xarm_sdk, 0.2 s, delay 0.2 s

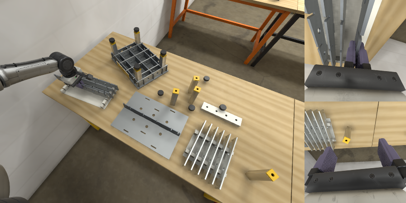R 480 -450 310, 0 0 -100, 0 -100 0, 94. L 476 578 104, 0 0 -100, -100 -1 0, 5. Base. Head 23 60. Camera 221 26 705, 46 19 -87, 39 -92 0
right.set_servo_cartesian([479.9, -449.8, 309.9, 180.0, 0.0, 0.1])
right.set_gripper_position(850)
left.set_servo_cartesian([476.2, 577.9, 103.5, -179.7, 0.2, -89.3])
left.set_gripper_position(45)
base.move(0.0, 0.0, 0.0)
head.move(23.0, 60.2)

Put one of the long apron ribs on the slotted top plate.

right.set_servo_cartesian([480.2, -449.8, 310.2, 180.0, 0.0, 0.1])
left.set_servo_cartesian([455.0, 499.2, 127.9, -180.0, 0.0, -90.5])
left.set_gripper_position(0)
